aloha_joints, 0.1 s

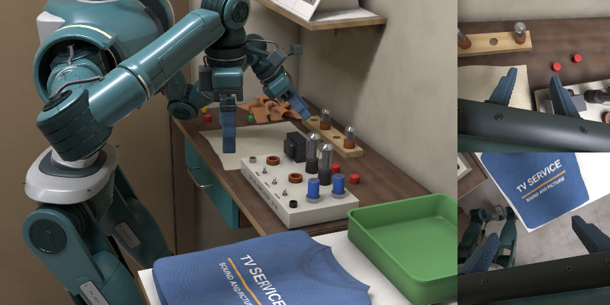R joints 103 76 -73 121 -70 113 -140, 330 -330 1119, 0 1 -100, 16 -99 -1, 110. L joints 13 28 -12 132 14 -100 31, 458 256 941, 64 8 -77, 11 -99 -1, 50. Torso joints 400. Base. Camera 457 -1409 1567, -10 91 -41, 99 11 -1
[0.229, 0.485, -0.210, 2.300, 0.252, -1.740, 0.540, 0.45, 1.804, 1.335, -1.276, 2.113, -1.228, 1.972, -2.445, 1.00, 0.400, 0.000, 0.000, 0.000]

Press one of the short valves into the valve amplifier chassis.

[0.243, 0.510, -0.161, 2.170, 0.303, -1.633, 0.482, 0.45, 1.804, 1.334, -1.276, 2.113, -1.229, 1.972, -2.445, 1.00, 0.400, 0.000, 0.000, 0.000]
